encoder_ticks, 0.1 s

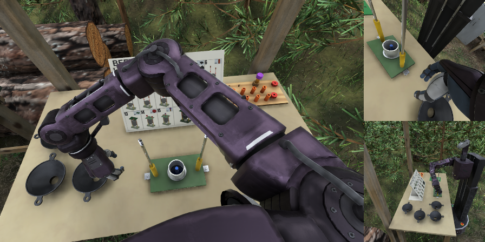R joints 88 -7 -111 85 110 -81 -92, 352 96 133, 31 -18 -93, -95 -8 -30, 32, tips 13 17 105, 20 62 105, 6 62 105, -9 34 55, -18 32 50. Torso joints 668. Base. Camera 116 -27 635, 51 -20 -84, -37 -93 0
3051,1966,787,3020,3295,1128,1005,32,13,17,105,20,62,105,6,62,105,-9,34,55,-18,32,50,668,0,0,2048

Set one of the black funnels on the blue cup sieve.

3070,1942,784,3054,3237,1126,869,32,13,17,105,20,62,105,6,62,105,-9,34,55,-18,32,50,664,0,0,2048
